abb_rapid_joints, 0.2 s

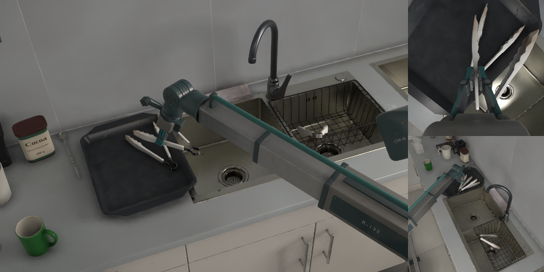R joints -31 96 191 182 6 -74 -16, 819 490 262, 26 28 -93, 72 -69 -1, 9. Torso joints 582. Camera -420 678 1398, 71 -19 -67, -31 -95 -6
MoveAbsJ [-31.0,95.7,190.6,181.9,6.5,-74.3,-15.7], vmax, fine, tool0;
g_MoveTo 8.8;
Set_torso [582.1];

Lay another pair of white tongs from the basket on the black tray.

MoveAbsJ [-34.2,95.0,213.4,204.9,8.1,-73.5,-20.6], vmax, fine, tool0;
g_MoveTo 0.0;
